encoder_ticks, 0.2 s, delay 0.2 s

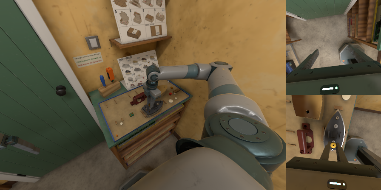R joints 73 66 -80 128 81 -90 -28, 459 -340 87, 0 0 -100, -100 2 0, 24. L joints 74 63 -71 122 87 -98 57, 496 345 142, 0 0 -100, 0 -100 0, 128. Torso joints 732. Base. Head -34 44. Camera 122 -46 621, 59 -40 -70, -56 -83 0
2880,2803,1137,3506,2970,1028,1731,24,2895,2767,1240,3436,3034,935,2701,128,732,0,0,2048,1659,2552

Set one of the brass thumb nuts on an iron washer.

2864,2801,1130,3501,2951,1041,1730,14,2894,2768,1240,3436,3034,935,2701,128,732,0,0,2048,1659,2552
